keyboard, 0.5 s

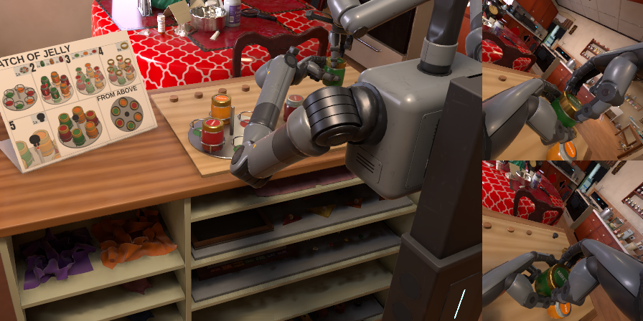R 305 646 1574, 1 100 1, 30 -1 95, 50, tips 14 14 123, 26 78 125, 6 81 125, -14 42 56. L 309 690 1572, 98 21 -5, -5 0 -100, 54, tips 15 -13 123, 27 -83 125, 6 -85 124, -14 -43 56. Base. Camera 870, 2 54 84, 100 -4 0

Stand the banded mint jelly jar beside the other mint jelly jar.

R> x15 thumb 1 0 1 L> a4 r1 e1 z4 thumb -4 32 6 index 1 -18 2 middle 0 -19 4
